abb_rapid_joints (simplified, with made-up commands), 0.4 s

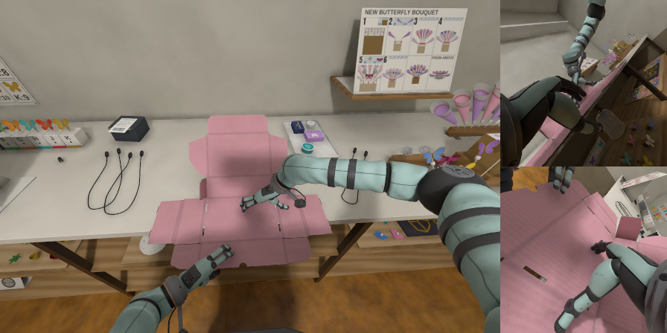R joints 74 48 -80 91 110 -54 -19, 486 -87 827, -1 -12 -99, 10 99 -12, 81, tips 13 -31 89, 18 110 89, 3 111 88. L joints -11 25 -28 123 74 -24 -49, 333 46 824, 45 -55 -70, -44 54 -71, 57, tips 13 -5 105, 17 -74 105, 3 -74 105. Torso joints 240. Base. Camera 145 -7 1369, 71 -6 -70, -7 -100 1
T_ROB_R: MoveAbsJ [74.0,48.0,-80.3,90.8,109.7,-54.5,-18.9], v10, fine, tool0;
T_ROB_R: g_MoveTo 80.6;
T_ROB_R: Set_thumb [13.1,-31.4,88.5];
T_ROB_R: Set_index [17.7,110.0,89.5];
T_ROB_R: Set_middle [3.4,111.5,88.5];
T_ROB_L: MoveAbsJ [-11.1,25.5,-28.3,123.4,74.2,-24.3,-49.4], v10, fine, tool0;
T_ROB_L: g_MoveTo 56.9;
T_ROB_L: Set_thumb [12.6,-4.5,104.6];
T_ROB_L: Set_index [17.4,-74.2,105.2];
T_ROB_L: Set_middle [3.2,-73.9,105.2];
Set_torso [240.5];
Set_base [0.0,0.0,0.0];

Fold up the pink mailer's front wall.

T_ROB_R: MoveAbsJ [73.6,46.8,-80.9,89.3,109.3,-54.8,-19.1], v20, fine, tool0;
T_ROB_R: Set_thumb [13.0,-31.6,88.3];
T_ROB_R: Set_index [17.7,109.8,89.6];
T_ROB_R: Set_middle [3.7,110.1,92.1];
T_ROB_L: MoveAbsJ [-9.1,19.8,-24.1,127.8,63.9,-38.5,-32.0], v80, fine, tool0;
T_ROB_L: g_MoveTo 57.5;
T_ROB_L: Set_thumb [12.6,-4.8,104.6];
T_ROB_L: Set_index [17.4,-74.3,105.2];
T_ROB_L: Set_middle [3.2,-73.8,105.1];
Set_base [-0.1,0.0,0.0];
